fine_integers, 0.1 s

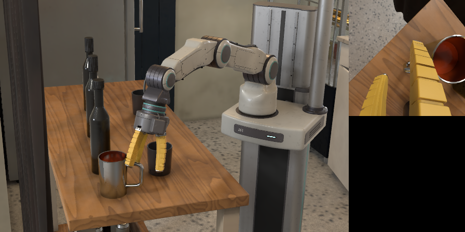R 724 -61 88, 34 -3 -94, 30 -94 14, 74. Camera 1919 725 762, -81 -47 -35, -50 86 1
72419,-6114,8828,29658,4994,5154,7383

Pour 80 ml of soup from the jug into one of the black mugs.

72984,-6180,7223,29635,4987,5217,5756
